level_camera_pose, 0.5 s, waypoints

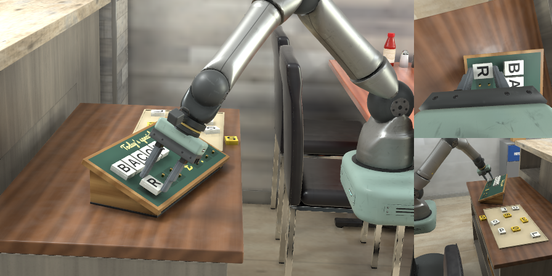R -92 516 1359, -49 86 -15, -83 -41 37, 43. Camera 590, 1 30 96, 100 -3 0
R477629590451586485417459537043

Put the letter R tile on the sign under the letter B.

R476632590452586485416460537034
